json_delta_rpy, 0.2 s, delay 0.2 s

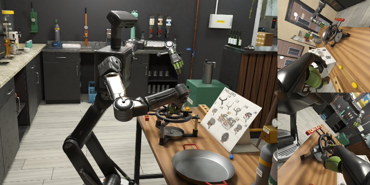R 401 -213 185, 11 12 -99, -32 94 7, 0, tips 33 78 94, 29 109 122, 5 40 64, -10 38 58, -22 38 54. L 404 429 311, 42 -3 -90, -14 98 -10, 26, tips 16 -26 125, 24 -67 125, 6 -67 125, -10 -40 66, -21 -39 60. Base. Camera 409 -1615 734, -14 95 -28, 99 16 5

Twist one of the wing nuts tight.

{"right": {"position": {"x": 0.3, "y": -0.1, "z": 19.8}}}
